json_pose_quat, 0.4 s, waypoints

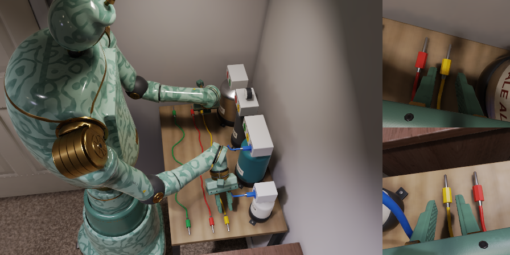R 439 -195 815, 9 -64 -76, -99 -11 -2, 29. L 433 297 815, -1 47 -88, 100 2 0, 29. Base. Camera 231 -726 1998, 9 61 -79, 99 -13 1
{"right": {"position": [0.439, -0.195, 0.815], "rotation": [0.222, 0.699, -0.627, 0.263], "gripper": 0.029}, "left": {"position": [0.433, 0.297, 0.815], "rotation": [0.174, -0.680, -0.691, -0.170], "gripper": 0.029}, "base": [0.000, 0.000, 0.000]}

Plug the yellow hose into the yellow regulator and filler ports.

{"right": {"position": [0.442, -0.212, 0.781], "rotation": [0.227, 0.700, -0.625, 0.262]}, "left": {"position": [0.433, 0.309, 0.783], "rotation": [0.176, -0.677, -0.694, -0.173]}}
